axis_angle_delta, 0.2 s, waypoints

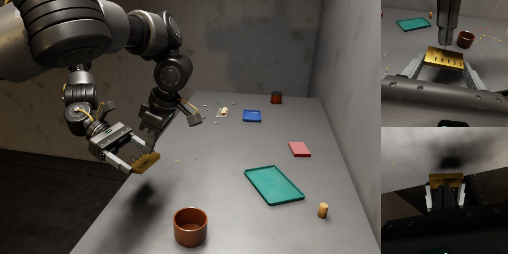R 522 -270 122, -26 24 -94, -67 -75 -1, 1. L 500 -248 82, 52 -78 -35, -84 -54 -5, 80. Camera 334 -880 472, 40 81 -42, 89 -45 -1

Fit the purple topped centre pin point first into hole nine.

right position: 0.2 -0.1 -0.6; rotation: -0.22 0.18 0.96 0.6; gripper: 0.5
left position: 0.0 0.0 0.1; rotation: -0.77 -0.63 0.00 0.3; gripper: 7.0
